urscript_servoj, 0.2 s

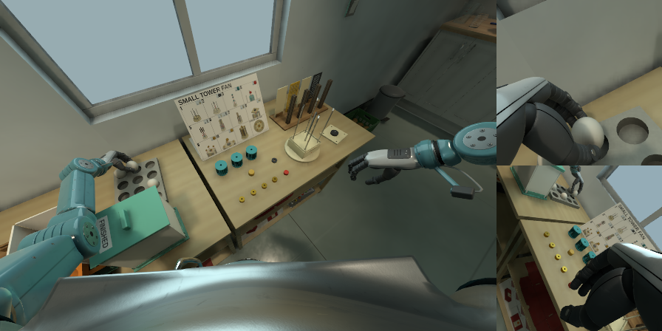R joints 2 104 -26 119 129 -31 -63, 340 -353 253, 3 2 -100, 51 86 3, 25, tips 15 27 125, 21 67 125, 5 67 125. L joints 31 24 21 47 35 -42 -7, 568 503 67, 25 -27 -93, -86 -51 -8, 36, tips 15 -20 125, 21 -71 126, 4 -70 125. Torso joints 409. Base. Head -3 55. Camera 110 -4 675, 57 -3 -82, -5 -100 0
servoj([0.0266, 1.8115, -0.4528, 2.0829, 2.2535, -0.5442, -1.0978]) # right
rq_move(188) # right
set_thumb([0.015, 0.027, 0.125]) # right
set_index([0.021, 0.067, 0.125]) # right
set_middle([0.005, 0.067, 0.125]) # right
servoj([0.5467, 0.4132, 0.3589, 0.8265, 0.6163, -0.7306, -0.1186]) # left
rq_move(160) # left
set_thumb([0.015, -0.020, 0.125]) # left
set_index([0.021, -0.071, 0.126]) # left
set_middle([0.004, -0.070, 0.125]) # left
set_torso([0.409])
set_base([0.000, 0.000, 0.0000])
set_head([-0.0544, 0.9578])

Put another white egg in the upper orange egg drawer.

servoj([0.0257, 1.8110, -0.4517, 2.0826, 2.2528, -0.5444, -1.0971]) # right
rq_move(187) # right
set_thumb([0.015, 0.026, 0.124]) # right
servoj([0.5307, 0.4143, 0.3605, 0.8917, 0.5937, -0.7733, -0.0756]) # left
rq_move(200) # left
set_thumb([0.016, -0.029, 0.123]) # left
set_index([0.021, -0.064, 0.124]) # left
set_middle([0.004, -0.068, 0.125]) # left
